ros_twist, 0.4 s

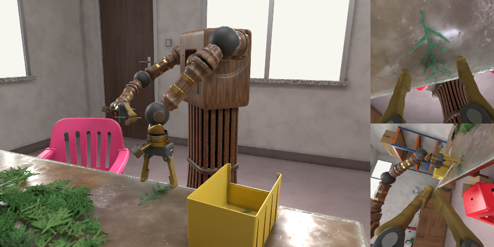R 457 169 174, -14 99 0, 0 0 -100, 0. L 445 502 40, 0 0 -100, 68 -73 0, 92. Camera 671 1305 417, -35 -91 -23, -93 36 1

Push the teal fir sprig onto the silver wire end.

right_twist: {linear: {x: 0.000, y: 0.000, z: 0.000}, angular: {x: 0.00, y: 0.00, z: 0.00}}
right_gripper: {position: 0.000}
left_twist: {linear: {x: 0.002, y: -0.001, z: -0.037}, angular: {x: 0.00, y: 0.01, z: 0.04}}
left_gripper: {position: 0.092}
